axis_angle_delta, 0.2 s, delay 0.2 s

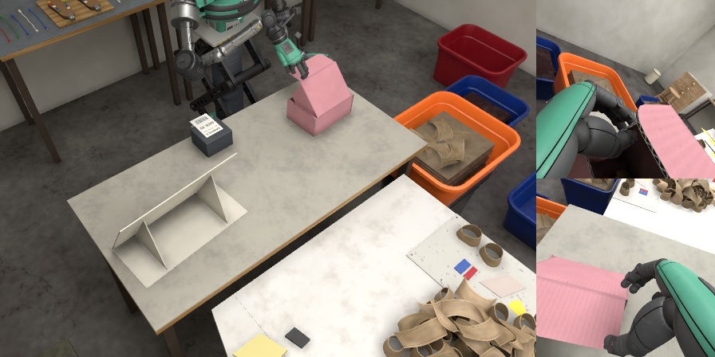R 490 -83 246, -7 36 -93, 97 -20 -15, 68, tips 15 5 124, 24 88 126, 7 89 125, -10 40 66, -21 39 60. L 518 101 137, 94 -26 -23, -27 -96 1, 0, tips 16 -41 124, 25 -54 125, 7 -54 125, -10 -43 56, -22 -42 51. Base. Camera 1463 -1200 1341, -46 46 -76, 70 71 1

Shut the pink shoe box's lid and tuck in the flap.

right position: 1.8 9.9 -0.9; rotation: -0.59 0.47 0.65 16.3; gripper: 6.8; thumb: 0.0 0.1 0.0; index: 0.0 0.0 0.0; middle: 0.0 0.0 0.0; ring: 0.0 0.0 0.0; little: 0.0 0.0 0.0
left position: 0.0 -0.1 -0.2; rotation: 0.04 0.78 -0.63 0.6; thumb: 0.1 -2.3 -1.1; index: -0.4 1.4 -0.6; middle: -0.1 1.1 -0.6; ring: 0.0 0.0 0.0; little: 0.1 0.0 0.1
base: 0.0 0.0 0.0
